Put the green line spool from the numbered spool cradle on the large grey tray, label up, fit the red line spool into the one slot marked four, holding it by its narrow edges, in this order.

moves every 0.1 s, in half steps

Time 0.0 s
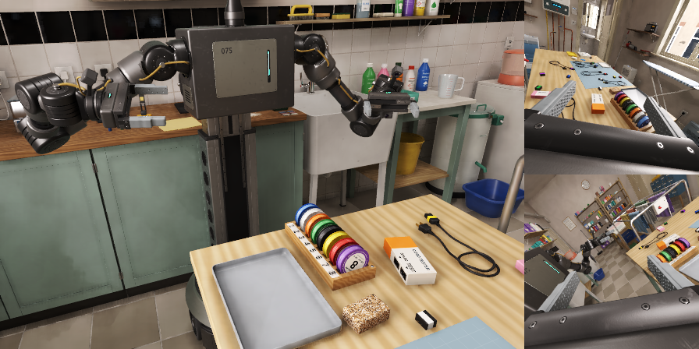C524 R444545447598507518514540409110e344570485 L585562477481507402402498518110e600599591

hold
B505500502
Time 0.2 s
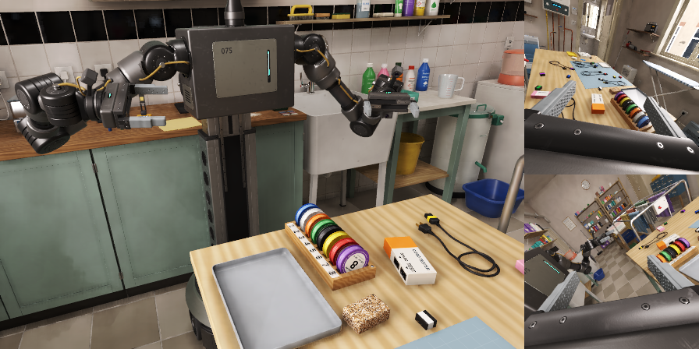C524 R444545447598507518514540409110e344570485 L585562477481507402402498518110e600599591

B517500509
B532500517
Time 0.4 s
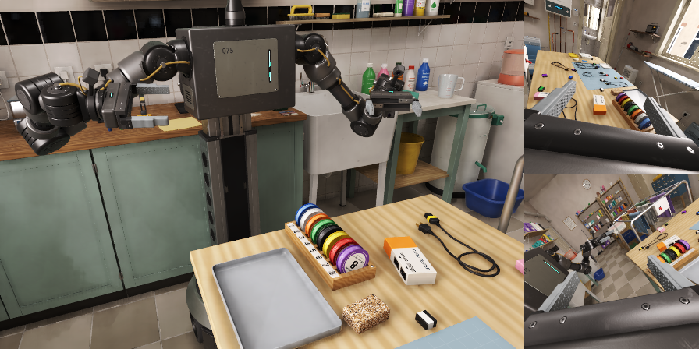C524 R447545443598507519515539409110e346570481 L587561476483507402401498517110e601599589

B544501524
L507506493 B552501529
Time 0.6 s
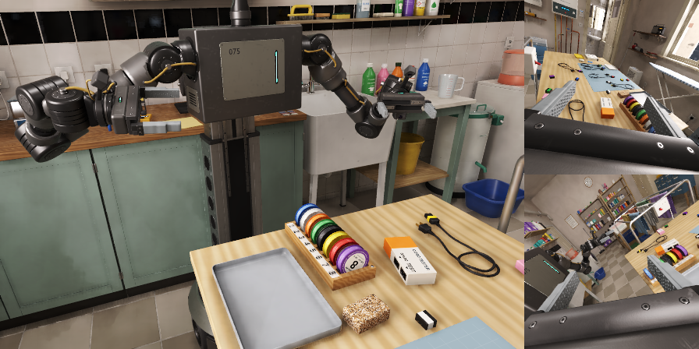C524 R457545432597507523519540410110e353570468 L596562470487507401401498513110e604599585

B555502529
R502498502 B551501526
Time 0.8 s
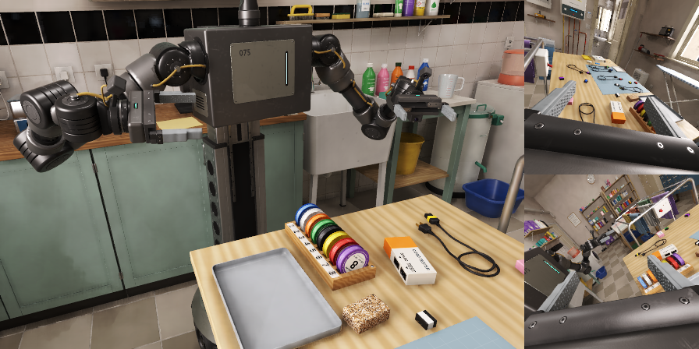C524 R469546420596507528523540411110e363570452 L606563465492507401400498508110e609599581

B541501521
B529501515
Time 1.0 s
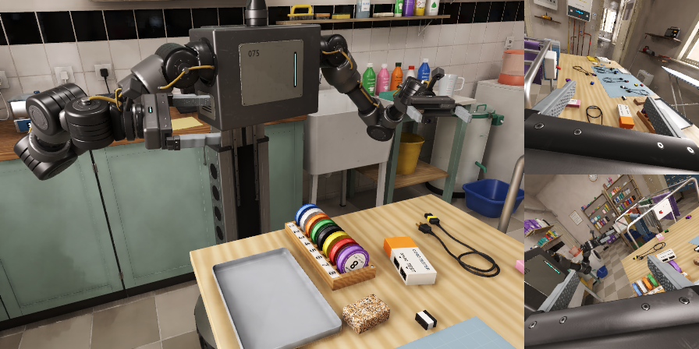C524 R477546412595507531526540412110e371570440 L613563461494507400400498505110e612599577

L496496504 B514500507
hold
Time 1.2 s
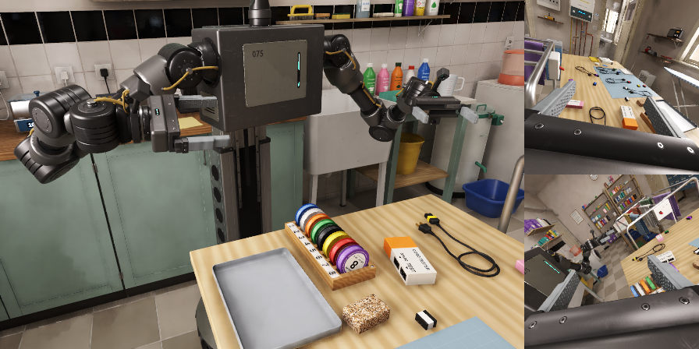C524 R479546410595507531526540412110e375570435 L615563460495507400400498505110e614599576

hold
R496498504
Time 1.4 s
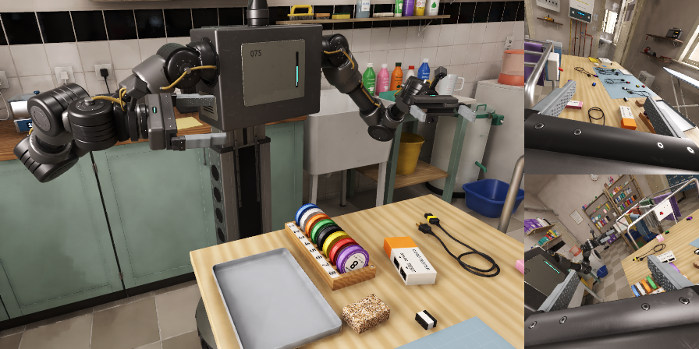C524 R478545412595507531526540412110e374570435 L613562461495507400400498505110e614599575

hold
R502502496
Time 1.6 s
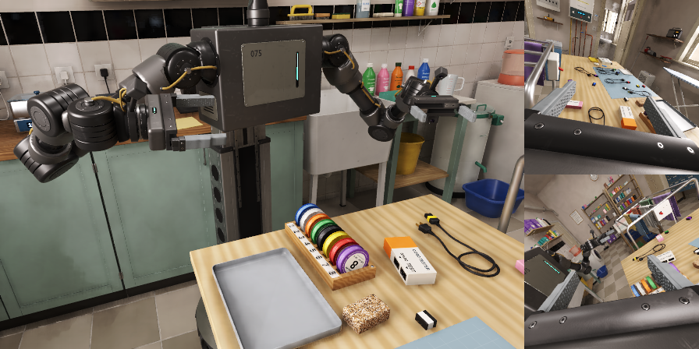C524 R478545411595507531526540412110e374570435 L614562460495507400400498505110e614599575

L500500500
hold
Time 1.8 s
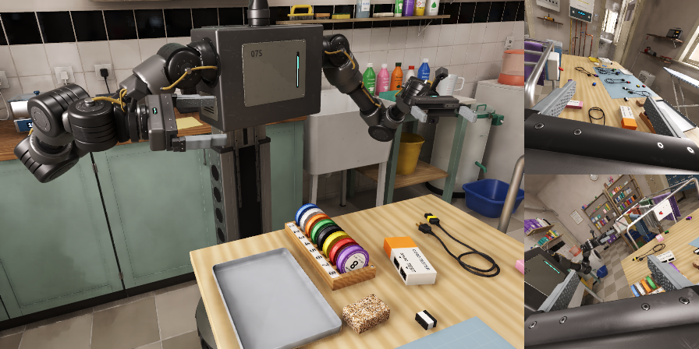C524 R478545411595507531526540412110e374570435 L614562460495507400400498505110e614599575

hold
hold
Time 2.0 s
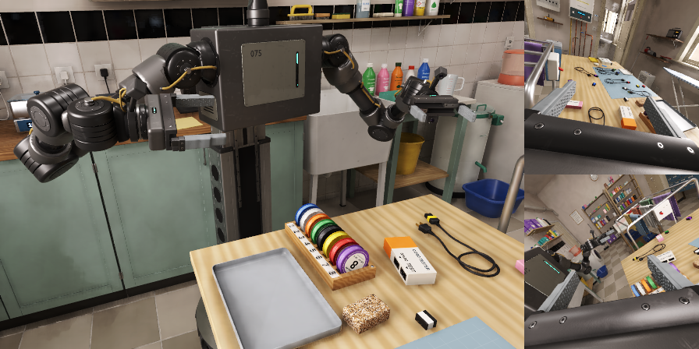C524 R478545411595507531526540412110e374570435 L614562460495507400400498505110e614599575

hold
R527508511507504513478
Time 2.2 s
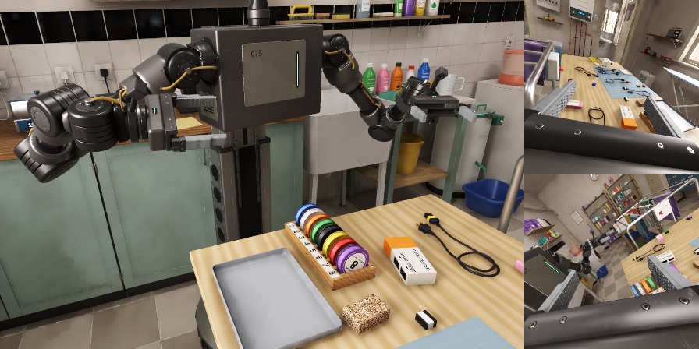C524 R479546411595507531525540412110e374570435 L614562460495507400400498505110e614599575

R556518523513510526500
R571522528516512534500
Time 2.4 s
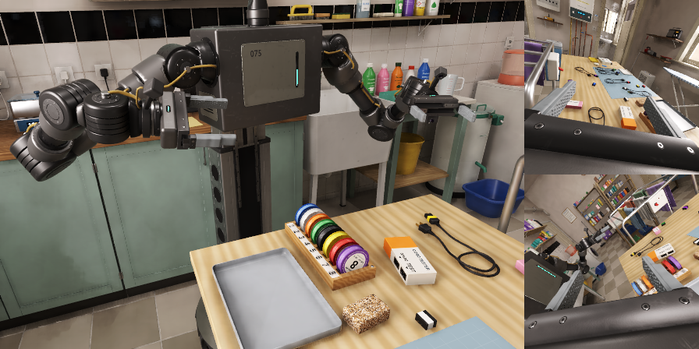C524 R485548414595516528518547414088e375567433 L614562460495507400400498505110e614599575

R571524528516514534500
R565524526516512534500
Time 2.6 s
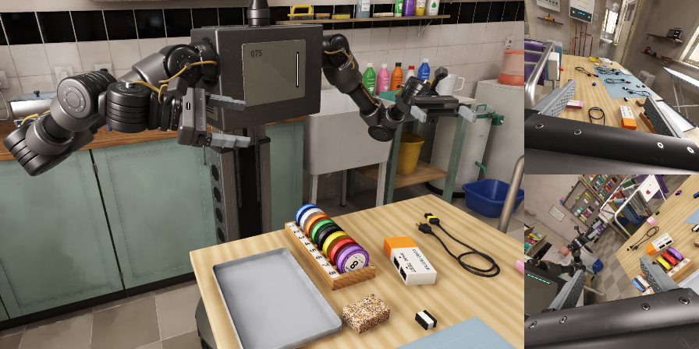C524 R493550417593526525508554416088e376562427 L614562460495507400400498505110e614599575

R560524521516512532500
R556524519514512532500
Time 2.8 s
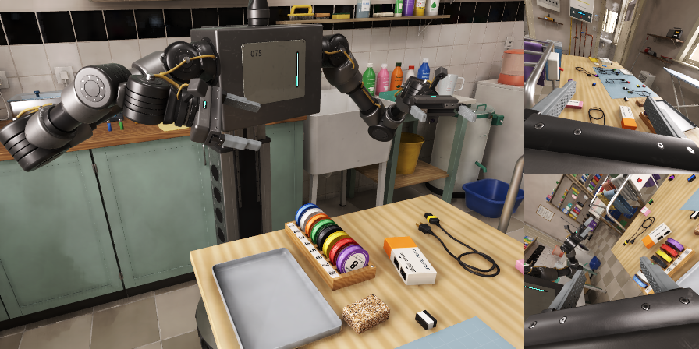C524 R498553419591535524499558419088e380557421 L614562460495507400400498505110e614599575

R556528519514512532500
R554528516514512534500
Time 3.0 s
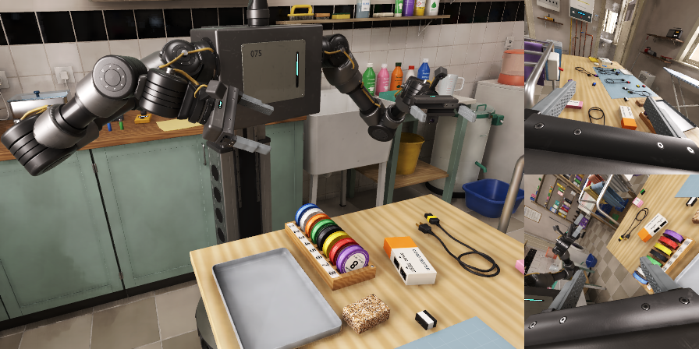C524 R504555421587544522489562422088e387556413 L614562460495507400400498505110e614599575

R553530514514510534500
R551530514514510536500
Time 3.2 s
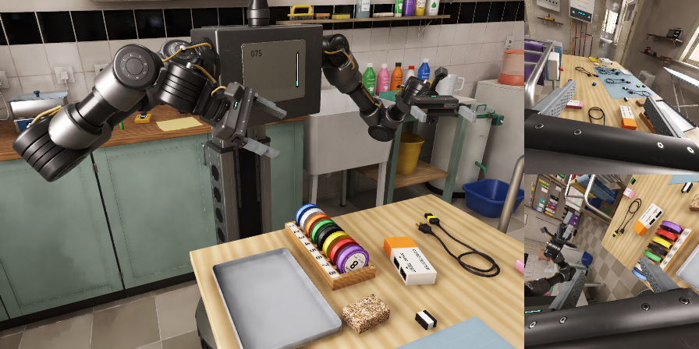C524 R509559422582553522479564426088e398556406 L614562460495507400400498505110e614599575

R549534512516510536500e610470436
R545534509514510536500e599458447
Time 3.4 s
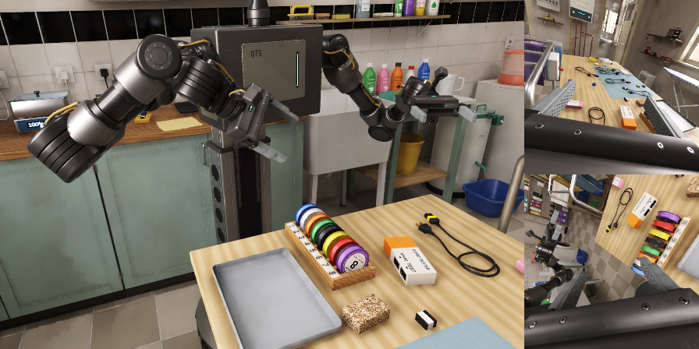C524 R514562424576561522468564430088e410553399 L614562460495507400400498505110e614599575

R543534507514510536500e596450455
R540534505514508536500e593452463
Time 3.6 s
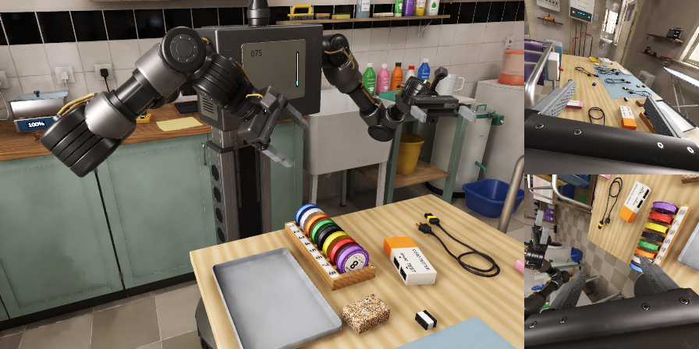C524 R519566424568569523458563435088e419549394 L614562460495507400400498505110e613599575

R538536502514508536500e590452470
R534538500514508538500e583458478
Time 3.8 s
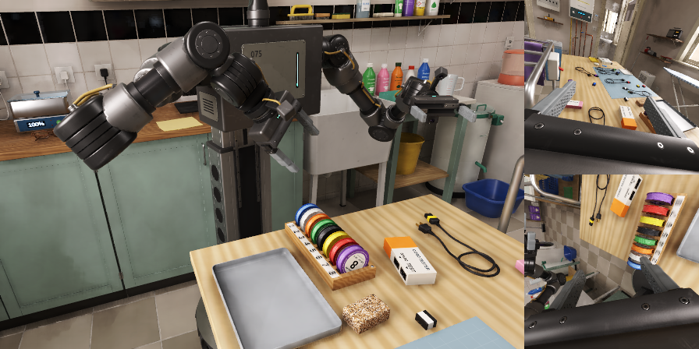C524 R522569425560576525448560439088e428544391 L614562460495507400400498505110e614599575

R532538500512508538500e580456483
R529540497512508536500e574460488
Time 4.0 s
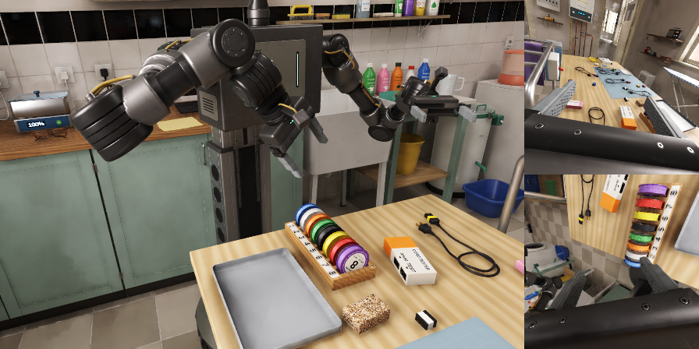C524 R526573424550582527439555443088e436540390 L614562460495507400400498505110e614599575

R529540493512508536500e573462492
R525542491512508536500e573460494
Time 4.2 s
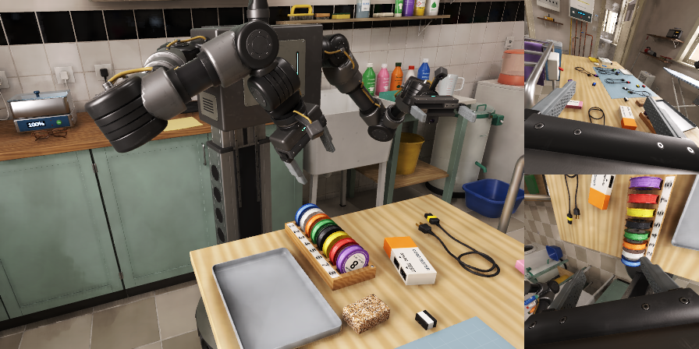C524 R528578424540587529431549447088e444536389 L614562460495507400400498505110e613599575

R523542489512508538500e572460500
R522542486510508537500e576462503
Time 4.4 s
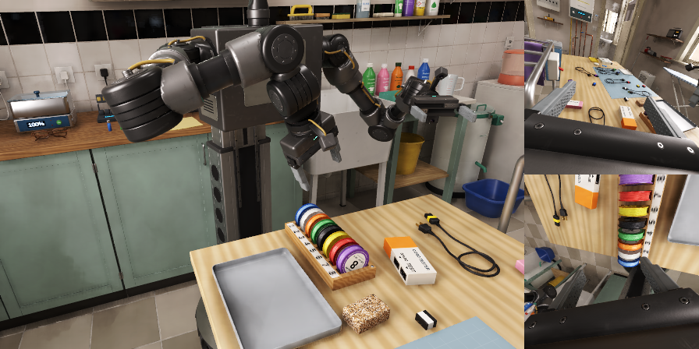C524 R531582422529590532423542451088e451532389 L614562460495507400400498505110e614599575

R520542486510508537500e578464507
R516544484510508537500e577466509
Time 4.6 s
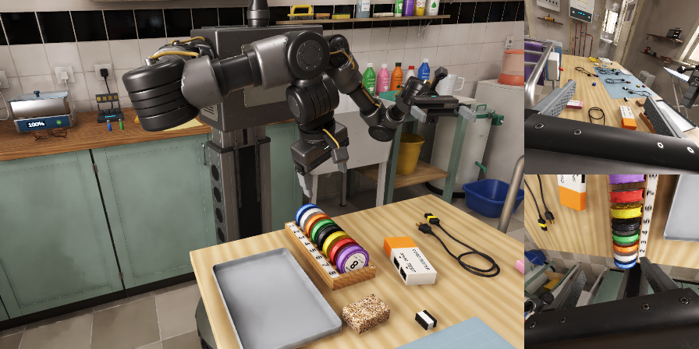C524 R533587421518592535417533455088e459529390 L614562460495507400400498505110e614599575

R512544479510508535500e575470515
R511546477510508537500e584466522
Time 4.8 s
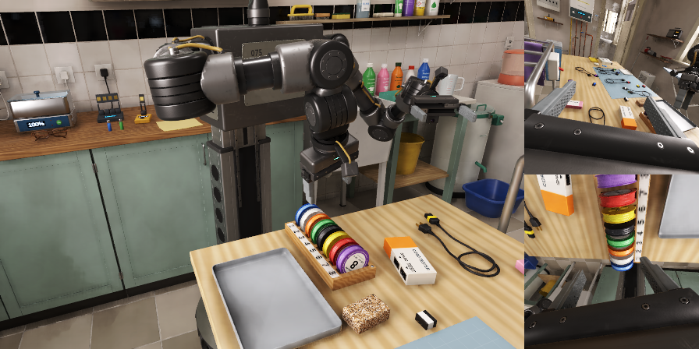C524 R534591419507592538412524458088e466526391 L614562460495507400400498505110e613599575

R509548477510508537500e591468529
R511546475508508537500e600474538
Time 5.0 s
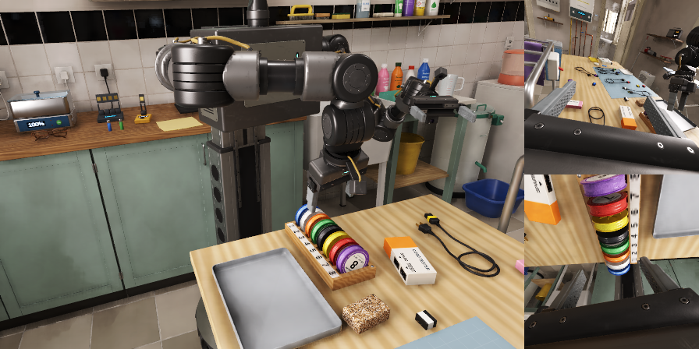C524 R535596416496591541409513461088e476522394 L614562460495507400400498505110e614599575

R511544475508506537500e611480547
R508532481505506527500e588486542
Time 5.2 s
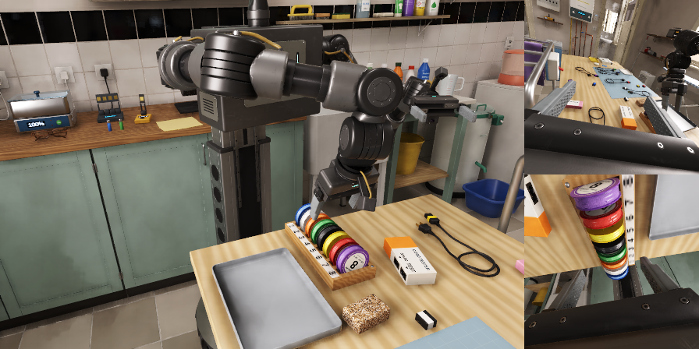C524 R536600414485588544407503463088e487520399 L614562460495507400400498505110e614599575

Re542494523
R498502496
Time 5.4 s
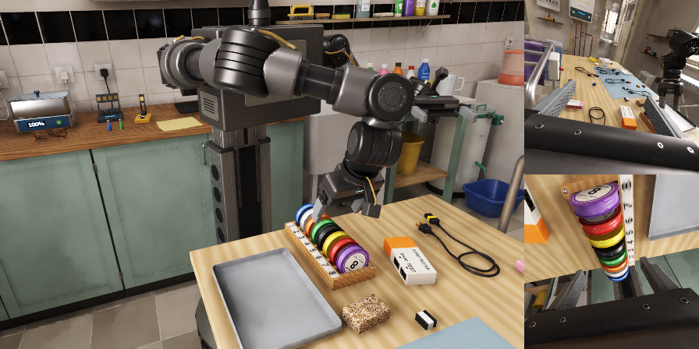C524 R536601413483588545407500464088e492519402 L614562461495507400400498505110e614599575

hold
hold
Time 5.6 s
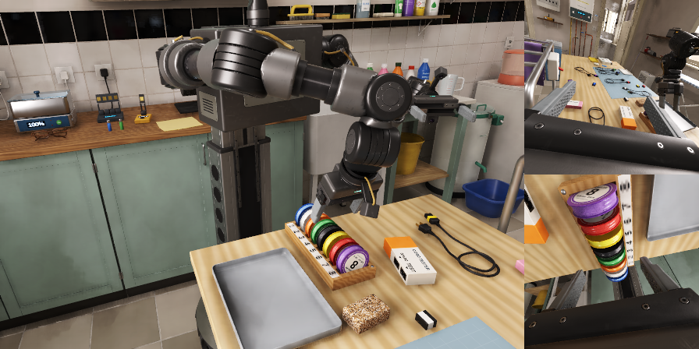C524 R536601413484588544407500464088e492520401 L614562460495507400400498505110e614599575

R498526514e494506497
R495554528e492516497
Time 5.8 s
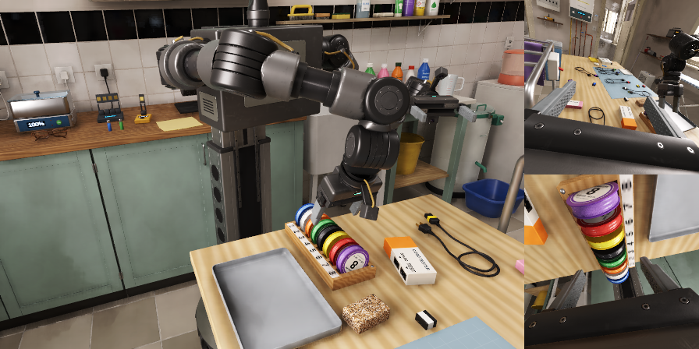C524 R536605415483588544407500464088e492520401 L614562460495507400400498505110e614599575

R490568533e491522493
R488564531498500500500e493520493
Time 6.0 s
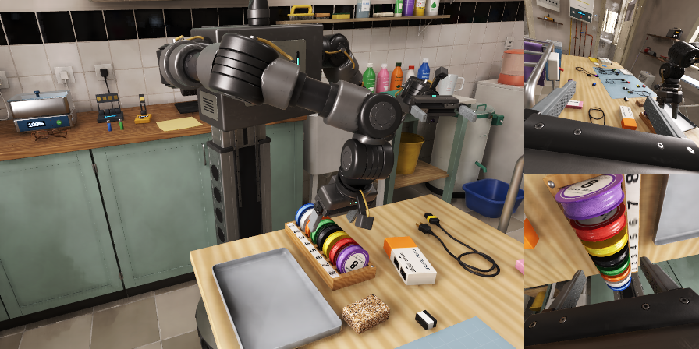C524 R535611418483588544407500464088e491522401 L614562460495507400400498505110e614599575

R489558527e494526497
R493546521e496526498
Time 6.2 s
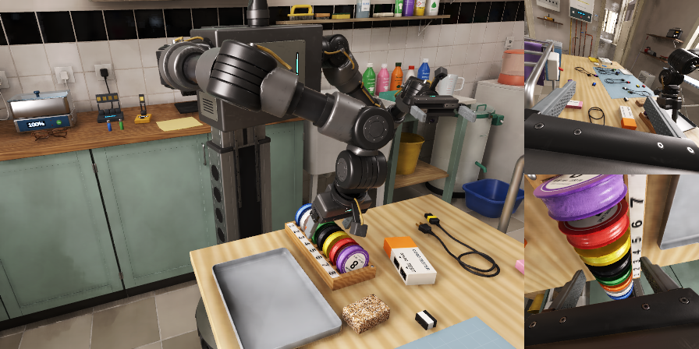C524 R534617421483588544407500464088e491525400 L614562460495507400400498505110e614599575

R496534514
R497524508
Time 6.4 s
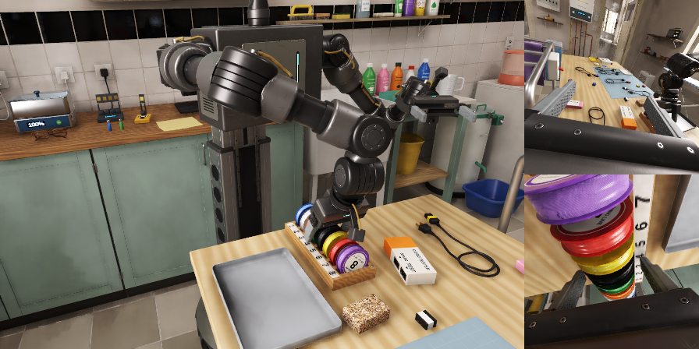C524 R533620422483588544407500464088e490527400 L614562460495507400400498505110e613599575

R498514504
hold
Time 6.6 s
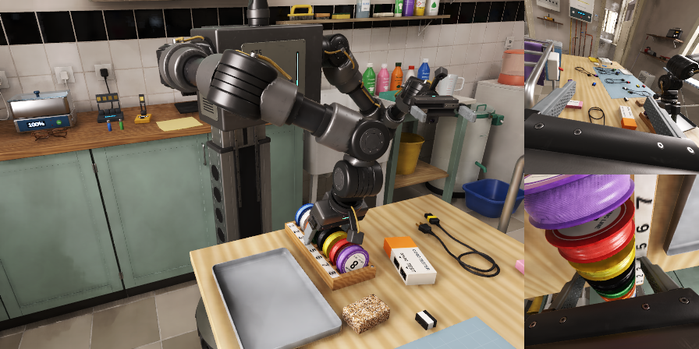C524 R533621422483588544407500464088e490528400 L614562460495507400400498505110e613599575

R500500500
R500498500500500500475
hold
